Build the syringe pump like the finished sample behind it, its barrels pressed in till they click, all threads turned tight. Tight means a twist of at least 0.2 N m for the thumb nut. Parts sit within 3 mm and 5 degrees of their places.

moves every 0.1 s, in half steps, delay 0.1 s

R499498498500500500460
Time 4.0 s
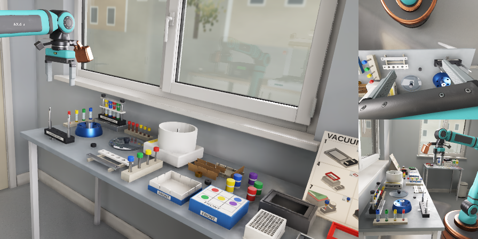C516 R391558539500600500409500540110

R498498505500502500460
R498496514500502500460
R494494536500506500460
R491494559500512500472
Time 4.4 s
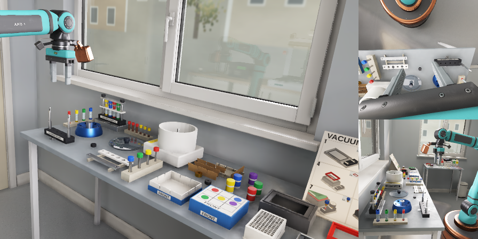C516 R391558541500600500409500541054

R485496588500522500500
R482496615500530500500
R479496637500538500500
R478496649500544500500
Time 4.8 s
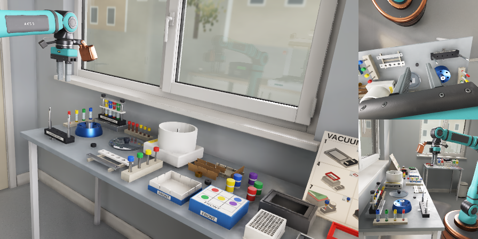C516 R389557556500600499415500553037

R476498655502552499500
R476498657503556500500
R476498656503560500500
R476498656501562501500
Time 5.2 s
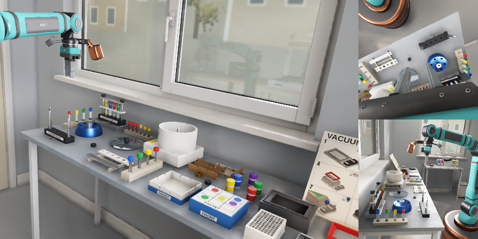C516 R385557583500600500435500576037

R476500657500564500500
R477502657500566500500
R477508657500566500500
R478514657502568501500
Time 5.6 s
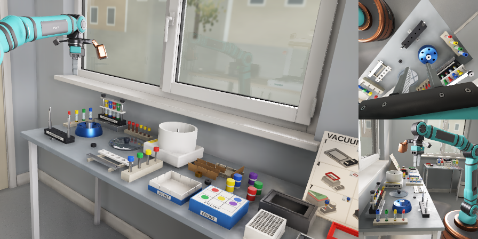C516 R381557609500600499467501594037

R478524654502566501500
R478536650502566500500
R479550645502564500500
R481566640500562500500
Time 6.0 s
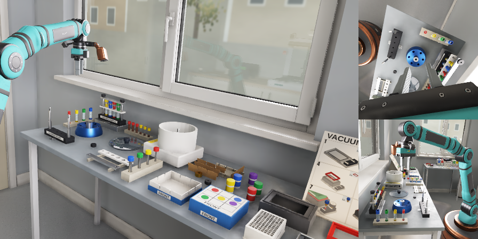C516 R378562636500600500506500600037

R483584628500558502500
R486602615500554502500
R487618593502550501500
R490628574502544499500
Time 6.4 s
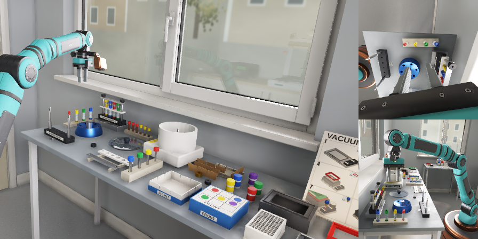C516 R375577658500600500539500592037

R493628552502536499500
R496622534500526500500
R499604517500516500500
R500586507
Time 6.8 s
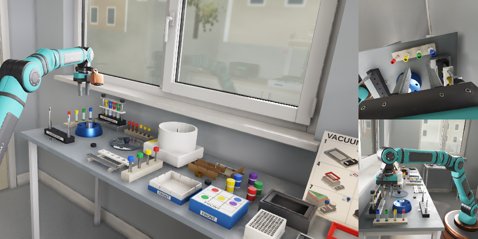C516 R373598667500600500557500582037

R501562502
R502542499
R500522497
hold
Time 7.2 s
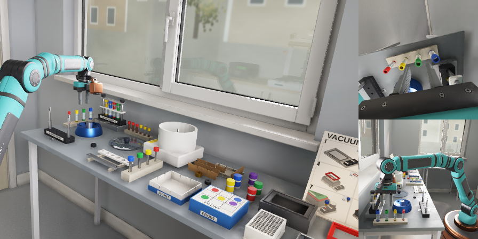C516 R373609668500600500558500581037

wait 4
R502496496
R502494496
hold
hold
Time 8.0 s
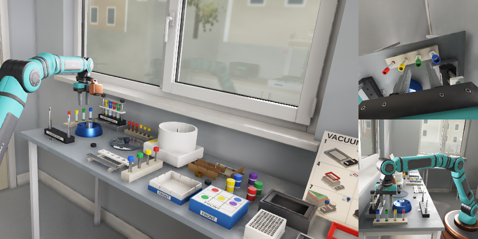C516 R373610668500600500558500581037

hold
R502506496
R504518495
R504538495
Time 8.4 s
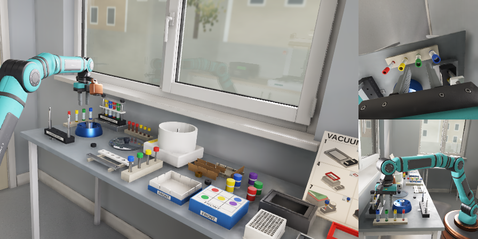C516 R373610667500600500558500581037

R503550498
R502548499
R500536497
R500520497
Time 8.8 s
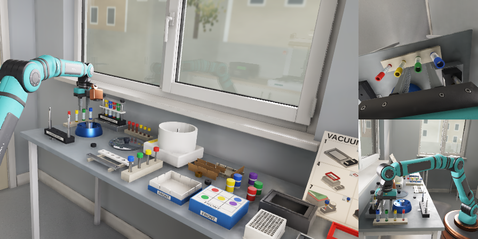C516 R374618667500600500558500581037

R500508497
hold
hold
R500498497501500502464
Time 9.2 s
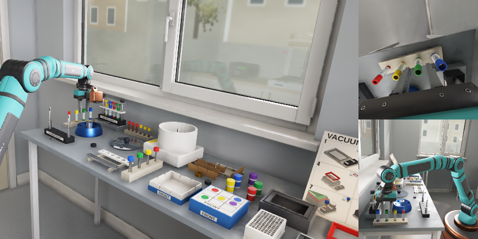C516 R374621667500600500558500581037

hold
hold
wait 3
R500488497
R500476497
